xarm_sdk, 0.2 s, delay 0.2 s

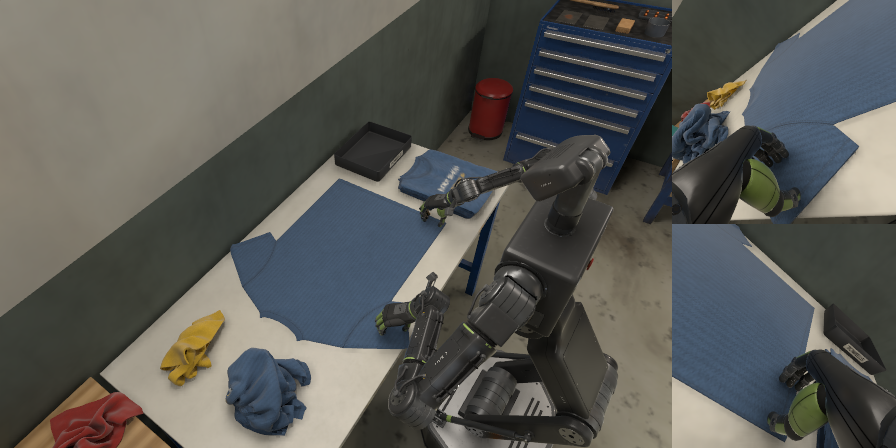R 447 -245 25, 0 0 -100, 100 4 0, 44, tips 15 17 125, 21 76 125, 4 77 125, -12 77 122, -27 79 109. L 322 215 25, 0 1 -100, -94 -35 0, 44, tips 15 -17 124, 21 -76 125, 4 -77 125, -12 -77 122, -28 -79 109. Base. Camera -42 883 1294, 45 -52 -73, -80 -60 -6
right.set_servo_cartesian([446.5, -245.3, 24.7, 179.8, 0.2, 92.1])
right.set_gripper_position(390)
right.move_thumb(15.0, 17.2, 124.5)
right.move_index(20.8, 75.9, 125.4)
right.move_middle(4.3, 76.7, 125.3)
right.move_ring(-12.2, 77.2, 121.6)
right.move_little(-27.4, 79.0, 109.2)
left.set_servo_cartesian([322.1, 215.0, 24.7, -179.9, 0.5, -69.4])
left.set_gripper_position(391)
left.move_thumb(15.1, -17.4, 124.4)
left.move_index(20.9, -76.4, 125.3)
left.move_middle(4.3, -76.7, 125.1)
left.move_ring(-12.2, -77.1, 121.6)
left.move_little(-27.5, -78.9, 109.0)
base.move(0.0, 0.0, 0.0)

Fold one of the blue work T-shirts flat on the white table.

right.set_servo_cartesian([446.3, -244.9, 18.1, 179.8, 0.2, 92.1])
right.set_gripper_position(391)
right.move_thumb(14.9, 17.8, 124.5)
right.move_index(20.9, 76.3, 125.4)
right.move_middle(4.3, 77.3, 125.4)
right.move_ring(-12.2, 77.6, 121.6)
right.move_little(-27.4, 78.8, 109.3)
left.set_servo_cartesian([321.9, 214.8, 18.5, -179.9, 0.5, -69.4])
left.set_gripper_position(394)
left.move_thumb(15.0, -17.7, 124.6)
left.move_index(21.0, -76.7, 125.3)
left.move_middle(4.3, -76.8, 125.1)
left.move_ring(-12.2, -77.0, 121.6)
left.move_little(-27.5, -79.1, 109.0)
base.move(0.0, 0.1, 0.0)
